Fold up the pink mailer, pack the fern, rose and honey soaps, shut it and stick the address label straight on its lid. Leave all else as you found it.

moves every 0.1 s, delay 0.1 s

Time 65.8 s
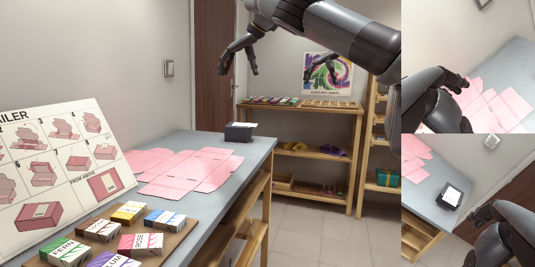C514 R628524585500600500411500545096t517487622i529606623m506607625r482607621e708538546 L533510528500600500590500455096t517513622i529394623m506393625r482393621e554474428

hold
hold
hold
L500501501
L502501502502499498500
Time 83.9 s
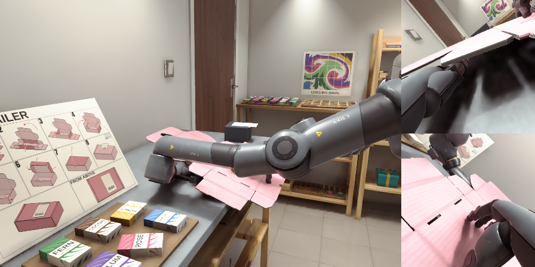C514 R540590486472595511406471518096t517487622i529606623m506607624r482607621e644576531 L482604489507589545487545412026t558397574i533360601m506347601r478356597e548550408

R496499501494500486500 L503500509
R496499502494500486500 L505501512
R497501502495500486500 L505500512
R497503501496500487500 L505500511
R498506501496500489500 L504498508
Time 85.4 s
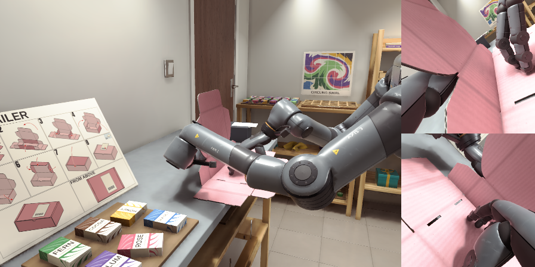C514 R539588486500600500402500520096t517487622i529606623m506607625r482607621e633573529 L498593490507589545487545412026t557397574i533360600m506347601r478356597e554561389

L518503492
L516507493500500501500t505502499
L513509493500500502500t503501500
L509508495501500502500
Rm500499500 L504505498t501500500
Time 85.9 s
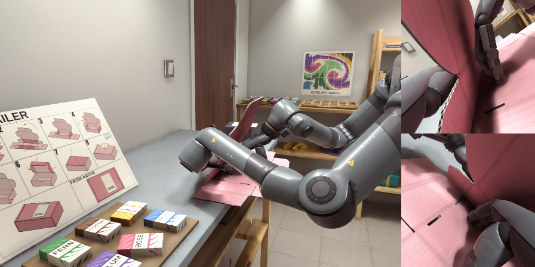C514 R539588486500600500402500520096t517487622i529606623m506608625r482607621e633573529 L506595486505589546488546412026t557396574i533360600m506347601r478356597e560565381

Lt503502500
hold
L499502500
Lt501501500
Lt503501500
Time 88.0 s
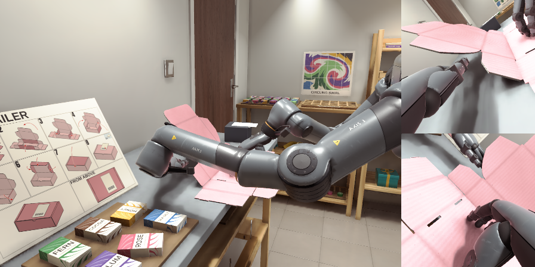C514 R539587486501600499402501519096t517487622i529606623m506607625r482607621e632573529 L474594464500593536501536407026t558397574i533361601m506347601r478356597e549553384

R500487500 L494497461497494500500
R500492503500496500500m500500499 L499496460498495500500
R499497508500488500500 L503496460499497500500
R498500512500483500500 L504497470499498500500
R497501513499482501500 L502499487
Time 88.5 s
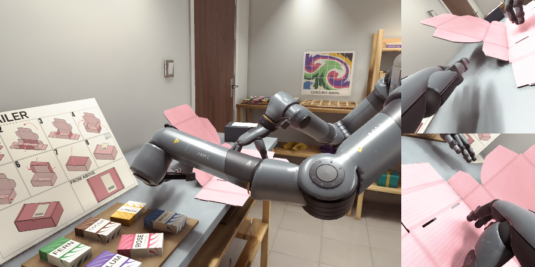C514 R538583489502600500400502504096t517487622i529606623m506607624r482607621e633570532 L473592443497595532509533406026t558397574i533361601m506347601r478356597e554553369

R497501513499483501500
R498501513499483501500
R498500513500482501500 L500500500
R498500513500482501500
R497500512499482501500
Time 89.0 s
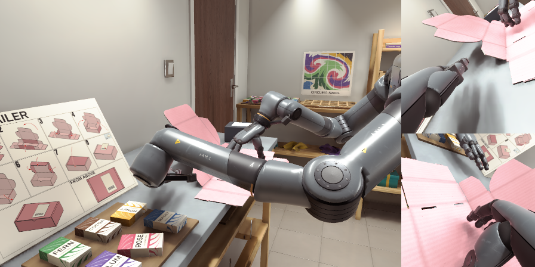C514 R537584496500600500405500469096t517487622i529606623m506607624r482607621e636566540 L473592443497595532509532406026t558397574i533361601m506347601r478356597e555553369

R497500513499482500500
R498500513500483500500
R498500512500483501500
R497500512499482501500
R497500512499482501500
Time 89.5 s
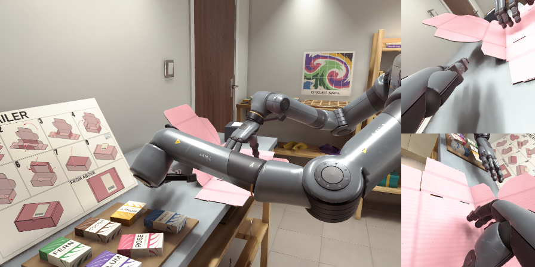C514 R536584502499600499421499439096t517487622i529606623m506607624r482607621e635560546 L473592443497595532509532406026t558397574i533360601m506347601r478356597e555553369

R498500513500482501500
R498500513500482500500
R497500512500482500500
R497501512500482501500 Li500497496
R498500509499487501500
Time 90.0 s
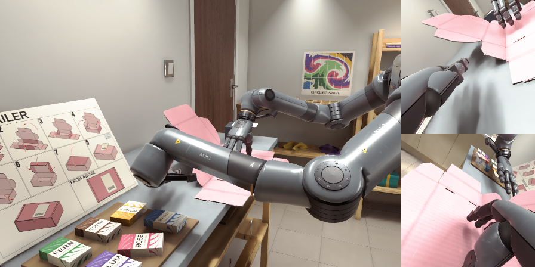C514 R534584509499600498447498415096t517487622i529606623m506607624r482607621e630555548 L473592443497595532509532406027t558397574i533360601m506347601r478356597e555553369

R500499504499494500500
R501500501
hold
hold
R500510500501499500500 L521500492503506500500
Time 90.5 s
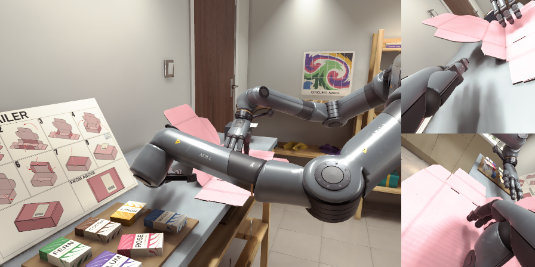C514 R534584510499600497452497412096t517487622i529606623m506607624r482607621e629554547 L473592443497595532509532406027t558397574i533360600m506347601r478356597e555553369

R500519499 L542501484506511499500
R501518498500499500500 L550501480506513499500e527507468
R501512499 L551500480507514499500e526505471
R501510500 L550501481507514499500
Rm500501501 L549503482506513499500
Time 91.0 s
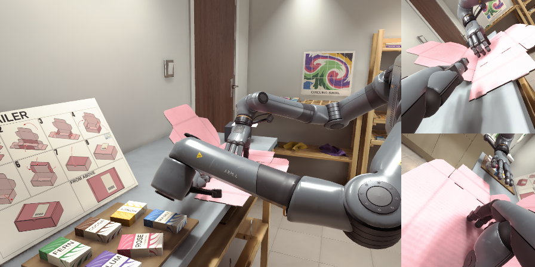C514 R534589510497600497453496412096t517486621i529606623m506607624r482607621e630556546 L499592433506590542487543411027t558397574i533360600m506347601r478356597e569557353

L549506485507509498500
L549509487508506497500
Rt500502501 L550511489509503497500
Rm500501501 L550513490510501497500e545507482
Rt500503501 L548518490510500497500
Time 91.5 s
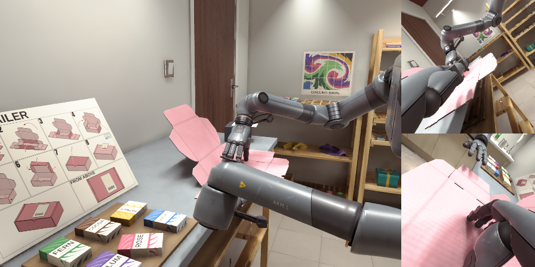C514 R534589510497600497453496412096t517486621i529606623m506606624r482607621e630556546 L527597426513582555481557420027t558397574i533360600m506347601r478356597e590562342

Rm500502501 L545524490510500497500
L538532492510501497500
Rm500502501 L530538496509501497500
L523542504508500497500
Rt500503501 L518541514507500497500
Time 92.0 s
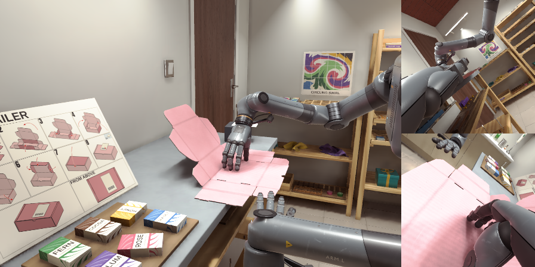C514 R534589510497600497453496412096t517486622i529606623m506607625r482607621e630556546 L547614423516570569484571432027t558397574i533360600m506347601r478356597e608569344

L517530528505501498500e503514517
L518515540503501499500e504511514
L519506546502500499500e506510514
L519502548502500499500e506510514
L518500549503500500500e505511515
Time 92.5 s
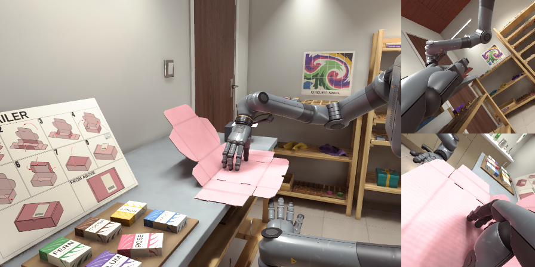C514 R534589510497600497453496412096t517487622i529606623m506607625r482607621e630556546 L558623445519565574485576437027t558397574i533360600m506347601r478356597e611576353

L518499548503500500500
L517495542502499499500
Rt501503501 L515489535
L510480523501500500500
L503472512
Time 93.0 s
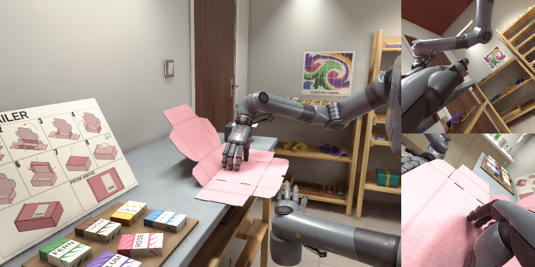C514 R534589510497600497453496412096t517487622i529606623m506607625r482607621e630556546 L568618465519562576486578439027t558397574i533360600m506347601r478357598e614580359

Rm500502500 L494468505497500500500
L486467502494500502500r500496495
L479469501490500503500
Rt501505501 L473473500486500503500r499493491
L470478501483499503500r499493492
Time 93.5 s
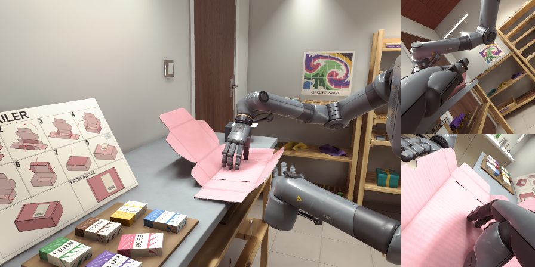C514 R534588510497600498453497412096t517486621i529606623m506607624r482607621e630556547 L559601466516576563482565426027t558397574i533360600m506347601r479361602e604575353

L469482502482499504500r499492491
L468488502482499504500r499492492
Rt500504501 L468495502482499504500r499494493
Rm500500501 L471503502484499503500i500500499
Rt500504501m500499501 L475507502487499503500
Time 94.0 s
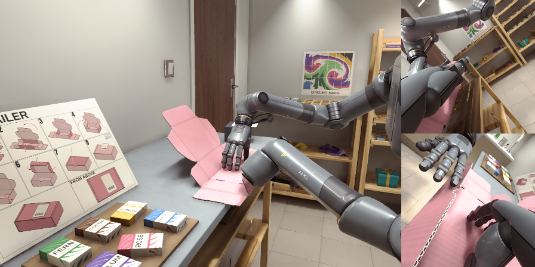C514 R534589510497600498453497412096t517488622i529606623m506609624r482607621e630556546 L545598466509593536477537410026t558397574i533361601m506347601r478353593e582569354

Rt500505501 L484507501492498501500i500500499
L491504500497498500500i501496495
Rt500505501m500498501 Lr500500501
Rt501505501m500497501 L496502499r500501502
Rt501505501 L505495497501498498500r500502503
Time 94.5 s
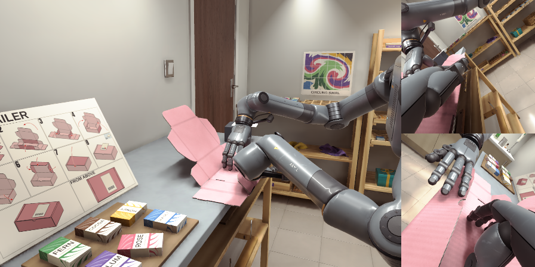C514 R534589510497600498453497412096t517489622i529606623m506610624r482607621e630556546 L543598466507594533476534409026t558397574i533361601m506347601r477350590e579568355

Rt501504500m500496501 L515487494504498497500r500503505
L522483490504499497500r500504505
R501510498m500495501 L521482485
Rt501504501 L509477479497499500500r500503504
R501510499m500494502 L495472474493499501500r500501500
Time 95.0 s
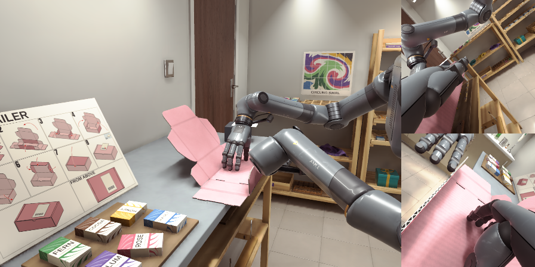C514 R534589510497600498453497412096t517487621i529606623m506609624r482607621e630556546 L552586458508593535478536409026t558397574i533361601m506347601r478358600e586564346

Rm500494502 L480473471492500501500r500498497
Rm500494502 L468478470492500501500r500498497
L458486473492497500500r500496495
Rm500494502 L453493477492493500500
Rm500493502 L452496479492492501500i500497496
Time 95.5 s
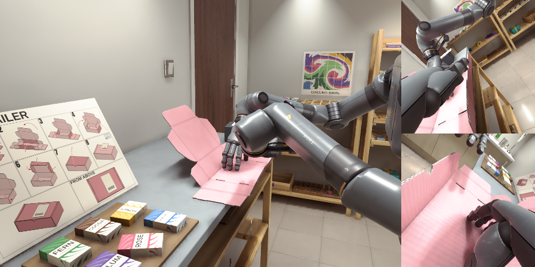C514 R534589510497600497453497412096t517487621i529606623m506609624r482607621e630556546 L535577444505597523482524404026t558397574i533361601m506347601r478358600e579555342

L452497478493492501500
L452497478493491501500
L452498481493491501500
Rm500492501 L453502494492491501500
L453506508492490500500
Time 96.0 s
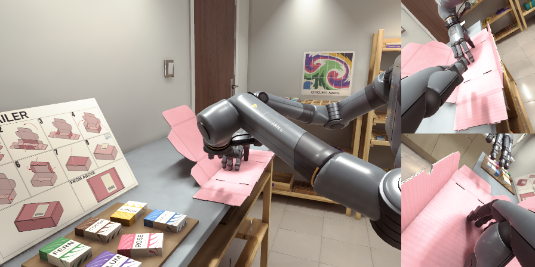C514 R534589510497600498453497412096t517487621i529606623m506608624r482607621e630556546 L509576434501599510498510401027t558397574i533360601m506347601r478357599e568549346

Rt500505501 L453510519492490500500
Rm500492502 L454512525493490500500
L454512527493489500500
Rm500491502 L457512525493490501500
L474508516496494501500
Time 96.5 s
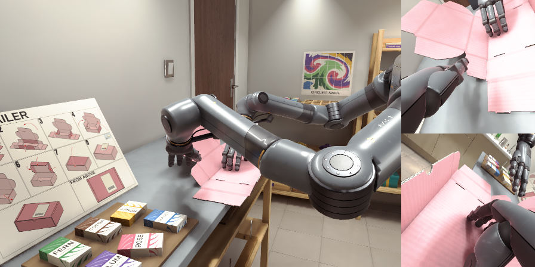C514 R534589510497600498453497412096t517487621i529606623m506608624r482607621e630556546 L483582446502600495519495402027t558397574i533360600m506347601r478357599e552547367

L491503507
Rm500490502 L499501502500500501500
hold
hold
hold
Rm500489502 L499502501
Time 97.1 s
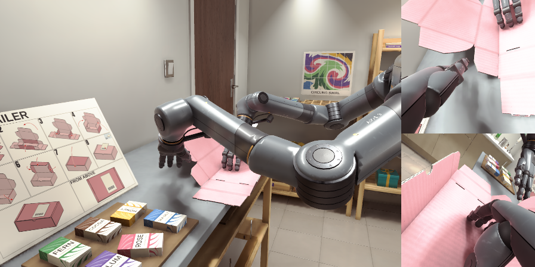C514 R534589510497600498453497412096t517487621i529606623m506608624r482607621e630556546 L482582447501600495520495402027t558397574i533360600m506347601r478357599e551547369

L498503501r500498498
Lr500497496
Rm500489503 Lr500498497
Lr500499498
Rm500488503 Lr500501501
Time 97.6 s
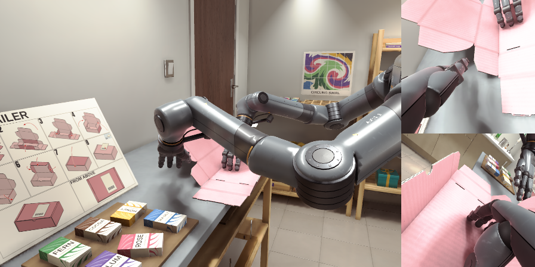C514 R534589510497600497453496412096t517487621i529606623m506608625r482607621e630556546 L482582447501600495520495402027t558397574i533360600m506347601r478356597e551547369

Lr500501501
hold
Rm500489502
hold
Lt501501500i500498497
Rm500488501 Lt515513508i500504504m500504505r500501501
Lt522541526i498517515m500517515r501508508
Lt507570542i497522517m500533521r502520516
Lt467588542i497522514m500533515r503527519
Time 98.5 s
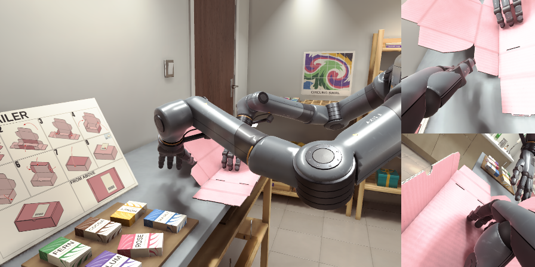C514 R534589510497600497453496412096t517487621i529606623m506606625r482607621e630556546 L482582447501600495520495402039t578421590i531372611m506358612r479361602e551547369

Lt444576525i498517509m500527509
Rm500490502 Lt453548507i499511505m500515503r501515507
Lt472523497r501511504
Lt488510497
Lt493504498
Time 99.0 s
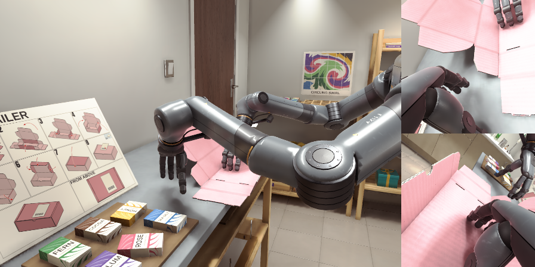C514 R534589510497600497453496412096t517487621i529606623m506606625r482607621e630556546 L482582447501600495520495402096t520511623i529394623m506393624r482392621e551547369

hold
Rm500491502
hold
hold
Rt501504501
hold
hold
hold
Rm500492502
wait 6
Rm500493501
hold
hold
hold
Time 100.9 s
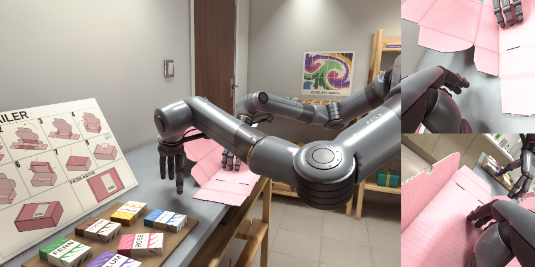C514 R534589510497600497454496411096t517488621i529606623m506607625r482607621e630556546 L482582447501600495520495402096t517513622i529394623m506393624r482393621e551547369

hold
hold
Rm500493502
hold
hold
hold
Rt502504501
hold
Rm500494502
hold
hold
hold
hold
Rm500494501
hold
hold
hold
hold
hold
hold
hold
hold
hold
hold
Rm500495501
hold
Rt501504501
Rm500495502
hold
hold
hold
hold
hold
hold
hold
hold
hold
Rm500495501
hold
Rt501504501
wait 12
Rm500496501
hold
Rm500496502
hold
L499502503t500490502i500503501m500504500r500504500
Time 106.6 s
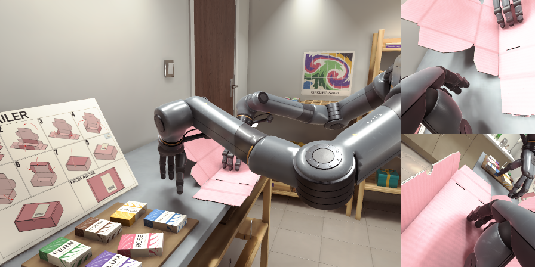C514 R534589510497600497453496412096t517489622i529606623m506607625r482607621e630556547 L482582447501600495520495402096t517512622i529394623m506393624r482393621e551547369

L501503513t500484502i499509501m500509500r501509500
Rm500495501 L503505523500501500500t500482501i499513501m500512500r501512500
L504506528t500486500i499513500m500512500r501512500
Rt502503500 L506505525500503500500t500494500i499512500m500512500r501512500
L513503511502509500500t500496500i500505500r501507500
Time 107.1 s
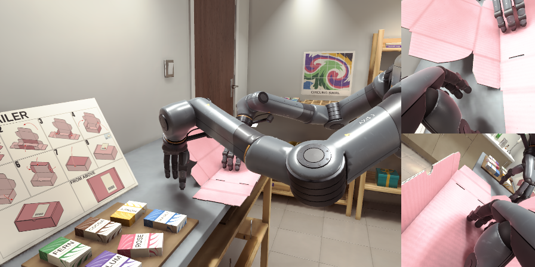C514 R534589510497600498453497412096t517489622i529606623m506607625r482607621e630556547 L485584458501600495517495402065t517492623i527411625m506409624r483409621e549548375

L519501497503515500500t500490500i500503500m500502500r501506500
L521499492503518500500t500498500i500503500m500502500r500502500
L522499493501518499500t500499500i500501500m500501500r500504500
L526499497501518499500t500495500i500504500m500504500
L529500500501517499500t501489499i500506500m500504500
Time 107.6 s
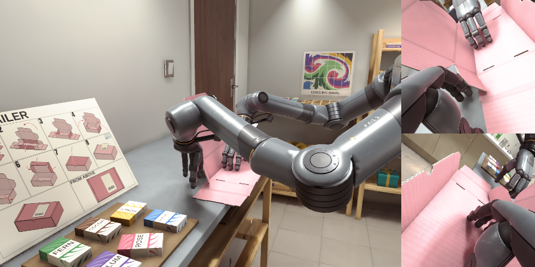C514 R534589510497600498454497411096t517488621i529606623m506607624r482607621e630556546 L497583455500600499485499401055t517487623i527415625m506414624r484416621e552549370

L531501507501513500500t501491499i500506500m500504500
L532502514500509500500t500507500i500499500m500502500
Rt501504501 L531503520500505499500
L528505524500503499500
L522506528i500499500m500499500
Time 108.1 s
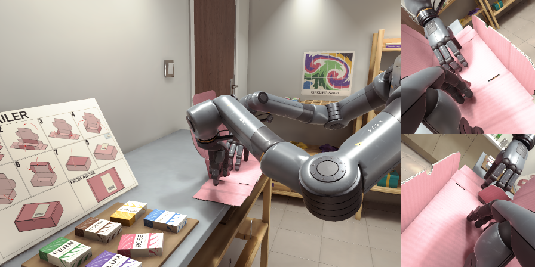C514 R534589510497600498454497411096t517488621i529606623m506607624r482607621e630556546 L515584463500600500470500405054t517488623i527417625m506418624r484417621e554553370

L513506530
L504507528
L495508525r500499500
L489508521
L488507517
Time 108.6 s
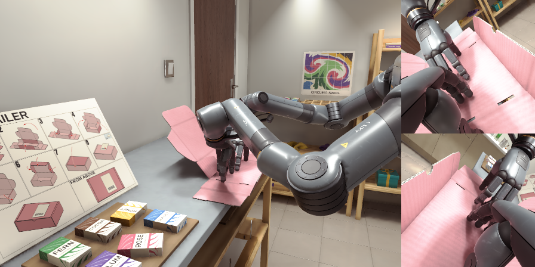C514 R534589510497600498454497412096t517488621i529606623m506607624r482607621e630556546 L517588477500600500470500405056t517489623i527417625m506417624r484418621e551554380

L492504509r500498500
hold
hold
L500501497r500495501
Rm500495502 L510495481500501500500
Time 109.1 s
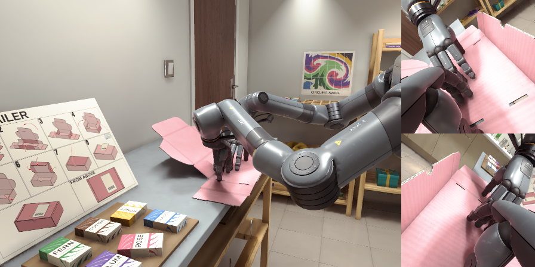C514 R534589510497600498453497412096t517488621i529606623m506607624r482607621e630556546 L516588479500600500470500405056t517489623i527417625m506417624r484417621e551554382

L518490464500502500500
L510491454500504499500
L498492451500505499500r500501500
L491490451502506498500r500502500
L489488450504506497500
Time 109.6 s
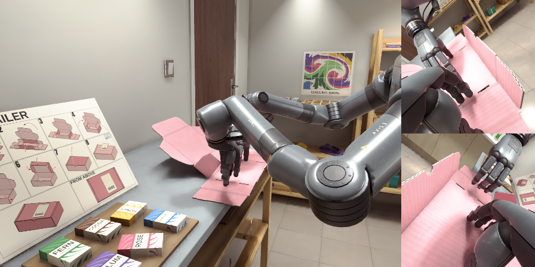C514 R534589510497600497453496412096t517488621i529606623m506607625r482607621e630556547 L518582453501600503462504408056t517489623i527417625m506417624r484416621e557552363

L490487451506505497500
Rm500494501 L497489455506505496500e516490472
L518495465505504496500
L536501474505503497500
Rm500495501 L544504477505502497500
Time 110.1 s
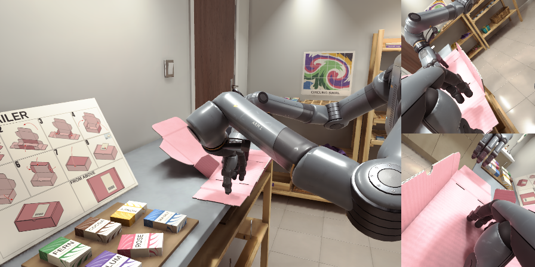C514 R534589510497600497454496412096t517488621i529606623m506607625r482607621e630556546 L525578434506599514456515411056t517489623i527417625m506417624r484417621e569548346

L546504478505502496500
L545504478505502496500
L541506484504502497500
L527513504
L511519524499501499500
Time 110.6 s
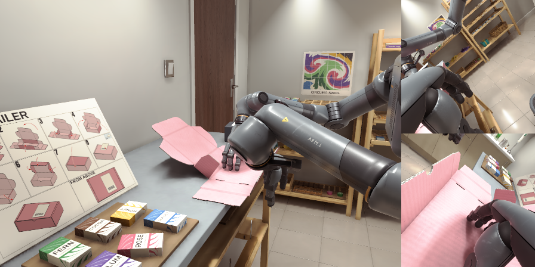C514 R534589510497600498453497412096t517488621i529606623m506607624r482607621e630556546 L547582426511597521454524414056t517489623i527417625m506417624r484417621e588550334

L498518530497500500500
L489512527496498502500
L480504523495497503500
L473499520494496503500
L471497521493494503500
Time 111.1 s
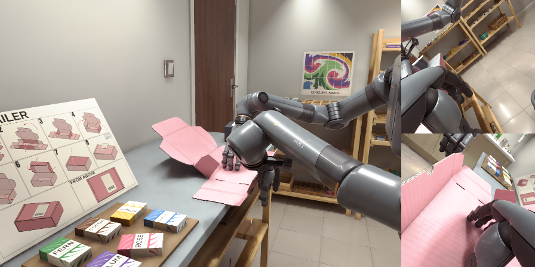C514 R534589510497600498454497411096t517488621i529606623m506607624r482607621e630556546 L540587440507599513457515411056t517489623i527417625m506417624r484417621e575552343

L473497523492493504500r500500499
L477498526493493503500
Rm500496502 L480499529495493502500
L485501532496494502500
L490502534497495502500
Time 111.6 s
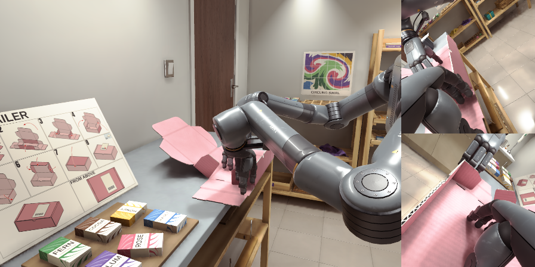C514 R534589510497600497453496412096t517489621i529606623m506605625r482607621e630556546 L529585453501600502468502405054t517489623i527417625m506419624r484417621e562552356

L496504536
Rm500499501 L504505533
Rm500499501 L511504526
Rm500499501 L515504517
Rm500500501 L518503507500500500500
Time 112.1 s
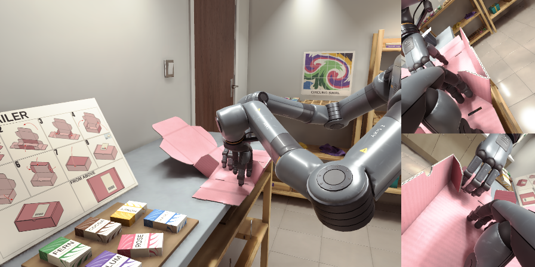C514 R534589510497600497453496412096t517489622i529606623m506605625r482607621e630556547 L532587469500600500470500405055t517489623i527418625m506417624r484417621e557555367

L517503500
R501511499 L509502498
Rm500501500 Li500499500
L500502499
L496501501
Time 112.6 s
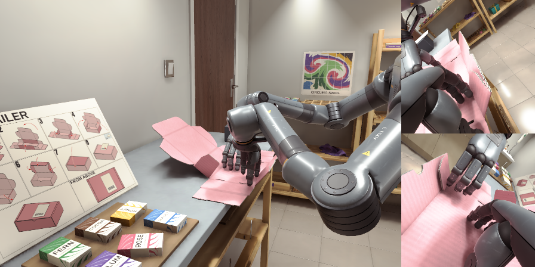C514 R534589510497600497454497412096t517489622i529606623m506605625r482607621e630556546 L537587469500600500470500405055t517489623i527417625m506417624r484417621e559556365

Rm500502500 L482498508500500499500i500498500
L467494515t500503500i500495500m500497500r500497500
L461492519501501499500
L465493518i500498500
Rm500503500 L479496510501500500500
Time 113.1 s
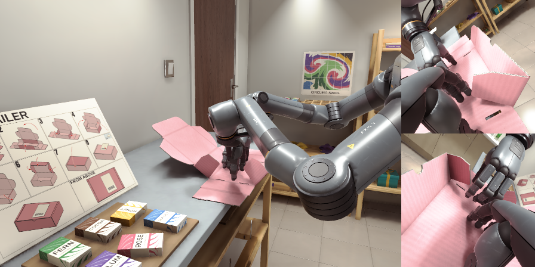C514 R534589510498600498454497412096t517489622i529606623m506606624r482607621e630556546 L523584476501600501470502405061t517492623i527413625m506414624r484414621e552554376

Li500501500
hold
Rm500503500
Rt502502500m500504500
hold
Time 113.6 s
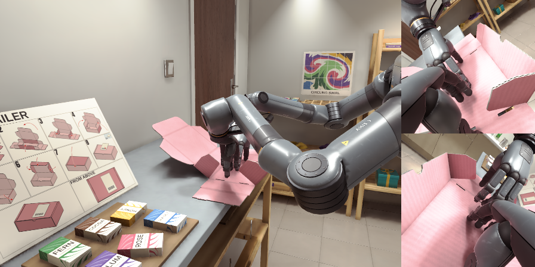C514 R534589510498600498454497411096t517489621i529606623m506606624r482607621e630556546 L521584477501600502470502405062t517492623i527414625m506414624r484414621e551553377

Rt502502501m500504501 L498501500
hold
Rm500505500
R501511500 L498502500
hold
hold
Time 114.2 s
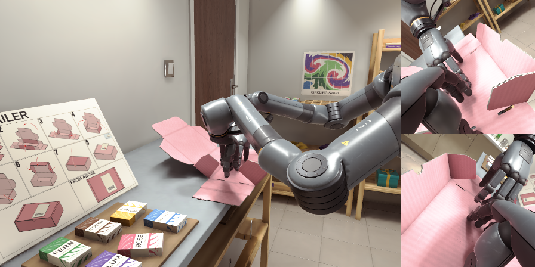C514 R534589510498600498454497411096t517489622i529606623m506608625r482607621e630556546 L521584476501600502470502405062t517492623i527414625m506414624r484414621e552553377

hold
hold
hold
Rm500502500
hold
hold
Rt502502500m500501500
hold
hold
Rm500500501
hold
Rm500499501
hold
hold
Rm500498501
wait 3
Rm500497501
hold
hold
Rm500497501
hold
Rm500496501
hold
hold
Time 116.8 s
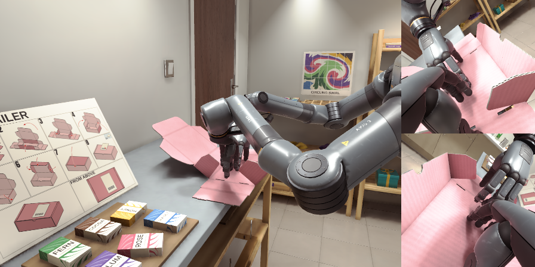C514 R534589510498600498454497411096t517489621i529606623m506608624r482607621e629556546 L521584476501600502470502405062t517492623i527414625m506414624r484414621e551553377

Rm500496501
hold
Rm500495501
R501510500
hold
hold
Rm500495502
hold
hold
hold
Rm500494501
hold
hold
hold
hold
Rm500494502
hold
hold
hold
hold
hold
hold
Rm500493501
hold
hold
hold
Rt501503501
Rm500493502
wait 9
Rm500494501
hold
hold
hold
